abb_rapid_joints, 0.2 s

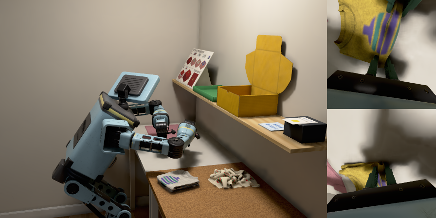R joints 115 26 -77 90 -84 86 63, 535 -52 819, -12 31 -94, -2 -95 -31, 20. L joints 133 -5 -98 98 92 -99 101, 411 -48 819, 17 31 -94, 2 -95 -31, 20. Torso joints 284. Base. Camera -93 -1961 1636, 24 94 -25, 97 -25 1
T_ROB_R: MoveAbsJ [115.0,25.9,-77.0,89.9,-84.4,85.9,63.0], vmax, fine, tool0;
T_ROB_R: g_MoveTo 20.4;
T_ROB_L: MoveAbsJ [133.4,-5.4,-98.4,97.7,91.6,-99.3,101.3], vmax, fine, tool0;
T_ROB_L: g_MoveTo 20.4;
Set_torso [284.0];
Set_base [0.0,0.0,0.0];

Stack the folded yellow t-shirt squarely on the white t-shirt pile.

T_ROB_R: MoveAbsJ [112.7,27.5,-76.1,90.4,-83.3,82.2,61.1], vmax, fine, tool0;
T_ROB_R: g_MoveTo 17.7;
T_ROB_L: MoveAbsJ [134.0,-8.2,-101.3,94.7,93.4,-100.9,100.5], vmax, fine, tool0;
T_ROB_L: g_MoveTo 17.6;
Set_torso [289.1];
Set_base [0.0,-0.1,0.0];
